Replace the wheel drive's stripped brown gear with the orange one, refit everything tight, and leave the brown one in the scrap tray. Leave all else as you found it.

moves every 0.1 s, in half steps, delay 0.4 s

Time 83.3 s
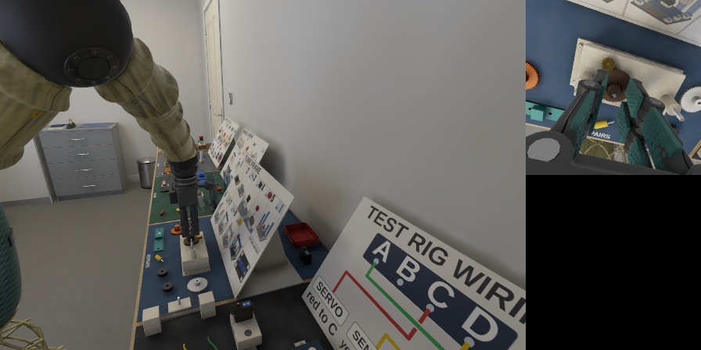C520 R447607424500600499531499405023e452485322

R500500500500500500483
hold
hold
hold
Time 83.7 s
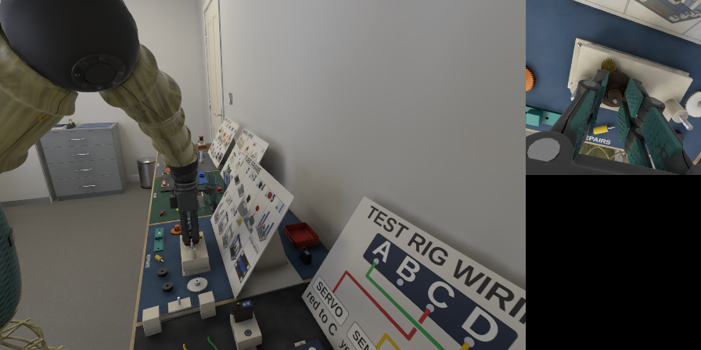C520 R447609424500600500531500405023e453487323

hold
hold
R500496504
R500490504e500490500
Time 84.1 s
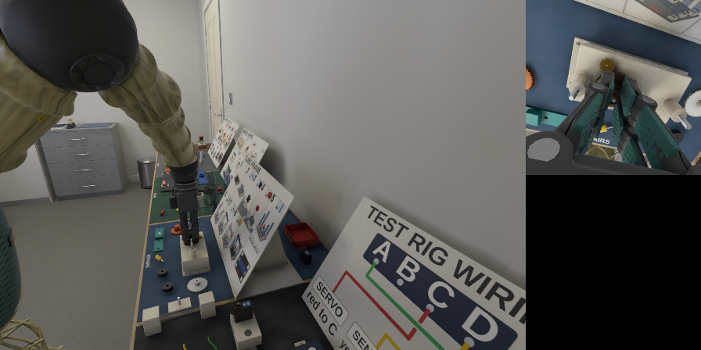C520 R447609423500600500531500405011e453487323

R498478504e500478500
R498464504e501466498
R500456504e499458497
R501448503e497454497
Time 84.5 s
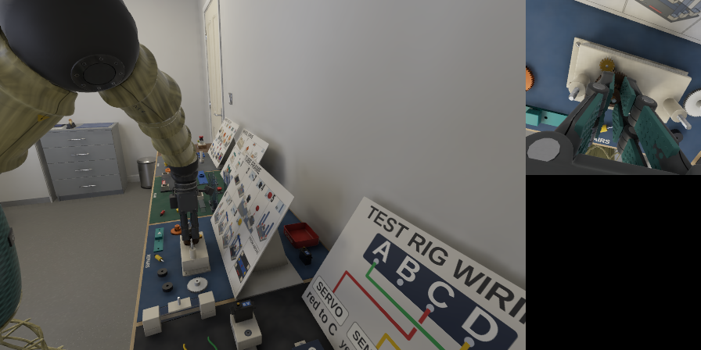C520 R447609423500600499531500405010e453487323

R499446502e496454494
R499456502e499458497
R500462500e500462500
R500464500e502462501
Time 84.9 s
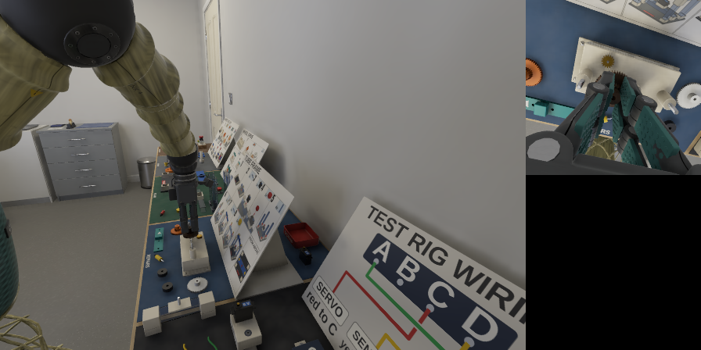C520 R447601424500600499531499405010e453480323

R498460499e502460501
R498458499e500458500
R499456502e498458499
R499458502e500460500
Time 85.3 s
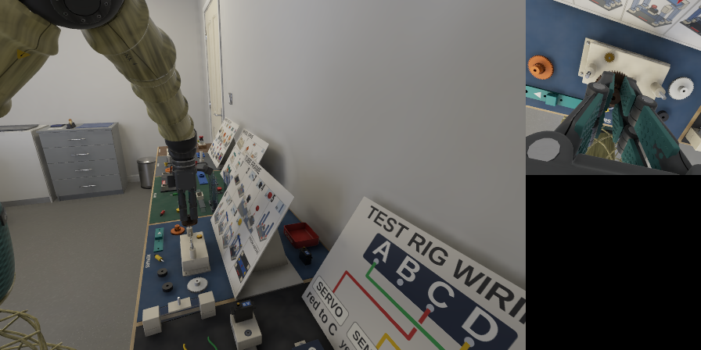C520 R447592424500600500531500405010e453471322

R500458500e500458500
R500458500e500458500
R500462500e502460501
R500460500e502458501
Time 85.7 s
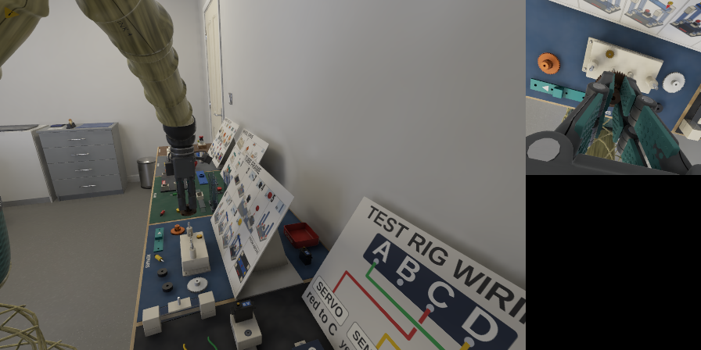C520 R447583424500600500531500405010e453462322

R500456500e500456500
R497454501e498456499
R497458501e500458500
R500458500e500458500
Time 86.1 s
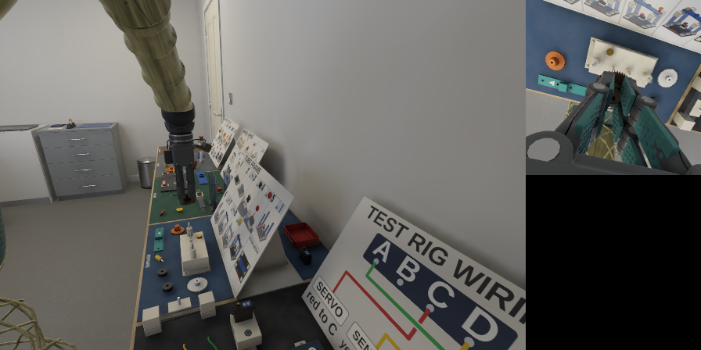C520 R447574424500600500531500405010e453453322

R500464500e502460501
R500472500e505464504
R499482502e505476504
R499492502
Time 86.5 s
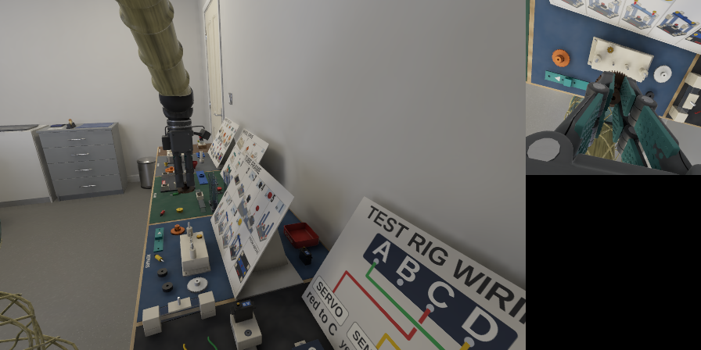C520 R447566424500600500531500405010e453444322

hold
hold
hold
hold
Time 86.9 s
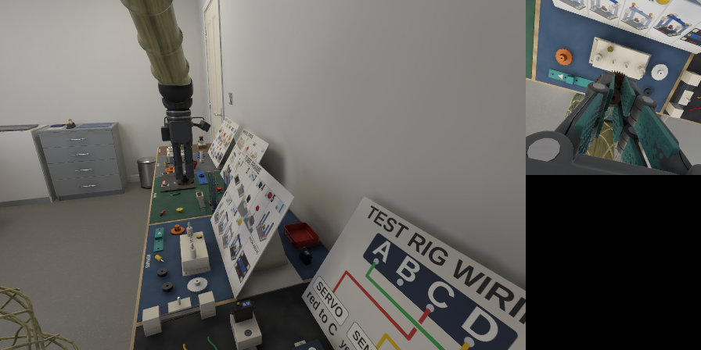C520 R447559424500600500531500405010e453437323

R500472500
R505442498500496500500
R522416494500482500500e489492450
R540412487500466500500e498508436
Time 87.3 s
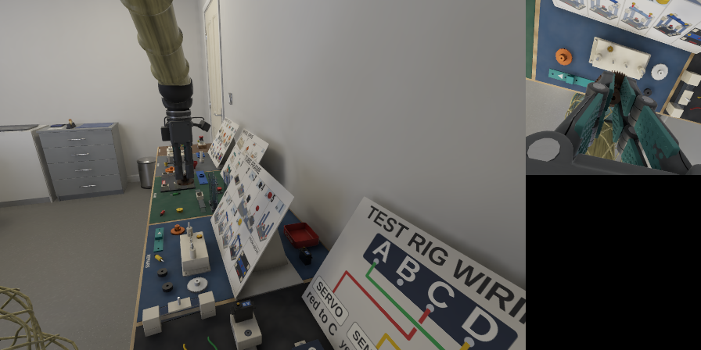C520 R447559424500600500531500405010e453437323

R569428479500446500500e513528434
R591450473499428502500e524544438
R602472469499418502500e529556447
R605488468498416499500e527558455
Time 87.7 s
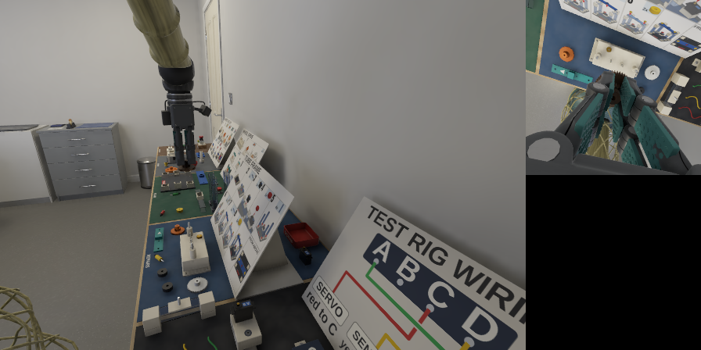C520 R450546423500600500540500408010e451435317

R606494469499416497500e524556463
R604496470501418498500e522552468
R602496469500418500500e520546474
R599496470500420500500e519542482
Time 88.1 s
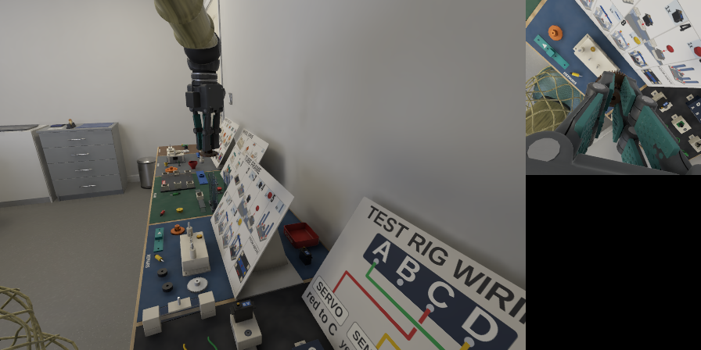C520 R470537416499600500581501441010e455443303

R586498475501432498500e514534486
R564498481499448497500e510524491
R535498489499468497500
R512498496
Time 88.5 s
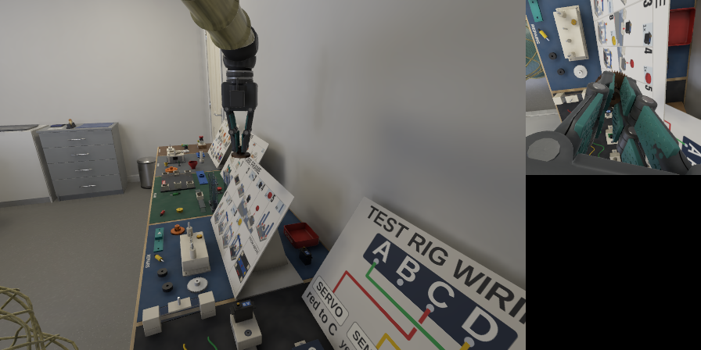C520 R492536409499600500600501498010e460454296

hold
hold
hold
hold
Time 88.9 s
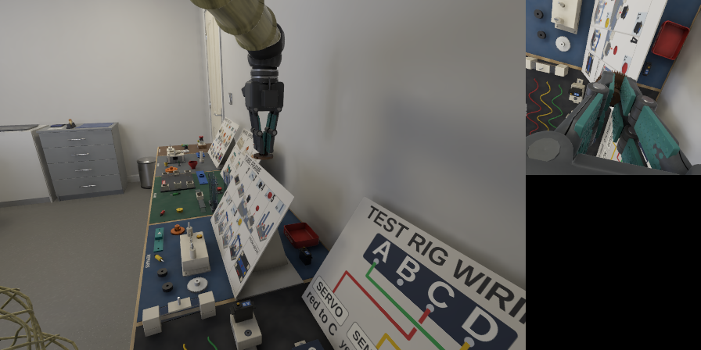C520 R504535405500600500595500530010e462460294

hold
R497498503
hold
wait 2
R519500523
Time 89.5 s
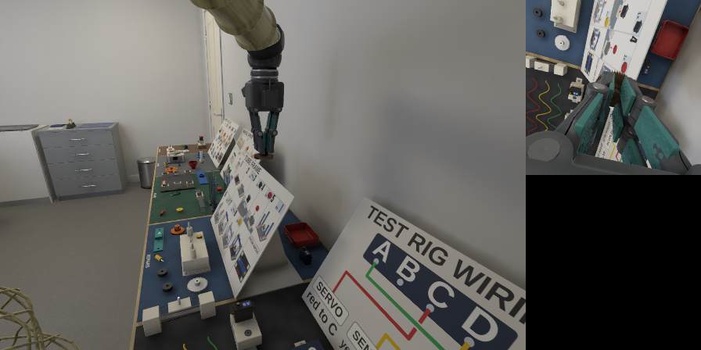C520 R504536405500600500595500530010e462460294

R539500547
R559502570e518502581
R569502583e520508597
R577502586e518512607
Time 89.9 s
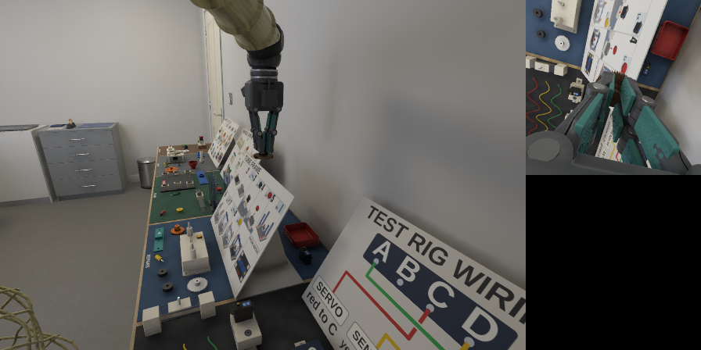C520 R504535406500600500595500530010e462460294

R577504586e515516608
R574508587e514524612
R573520585
R560550569
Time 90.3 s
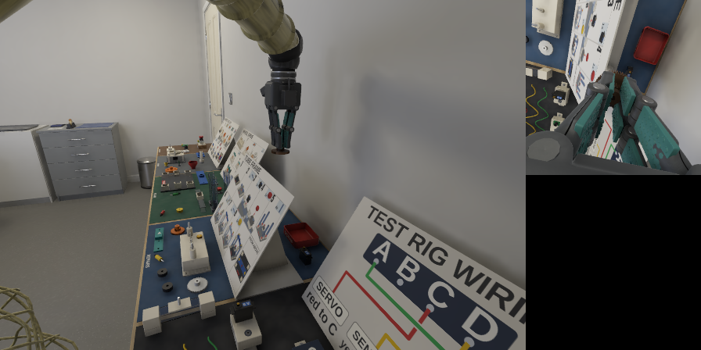C520 R518536421499600499595501530010e466460311

R544578551
R525600528e515556537
R510610508503498499500e517556511
R500614500e516552502
